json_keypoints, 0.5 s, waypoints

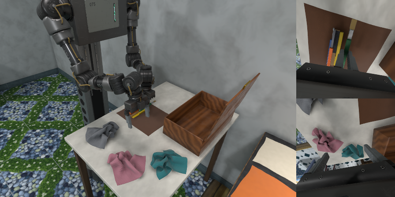R 589 -160 194, 21 0 -98, 0 100 0, 110. L 414 82 69, 6 0 -100, 100 2 6, 12. Base. Camera 1098 -664 822, -55 61 -57, 72 69 4
{"right": {"points": [564.1, -159.2, 311.4, 589.4, -224.6, 194.3, 589.2, -94.6, 193.8]}, "left": {"points": [406.7, 82.2, 189.0, 430.2, 82.3, 70.3, 398.3, 81.8, 68.3]}, "base": [0.0, 0.0, 0.000]}

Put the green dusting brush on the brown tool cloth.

{"right": {"points": [564.1, -159.2, 311.3, 589.5, -224.4, 194.2, 589.3, -94.4, 193.9]}, "left": {"points": [391.0, 52.1, 168.2, 402.3, 51.5, 48.3, 382.3, 51.3, 48.1]}, "base": [0.0, 0.0, 0.001]}
